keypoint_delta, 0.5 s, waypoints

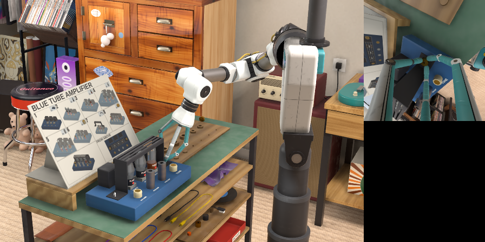R -58 914 1956, -42 91 -8, 74 29 -60, 19, tips 0 -13 197, 16 5 198, -11 14 199. Base. Camera 992, 0 37 93, 100 -1 0

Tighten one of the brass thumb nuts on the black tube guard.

R493502512496492445525509507t500492501i502501500m495501500 B500500500
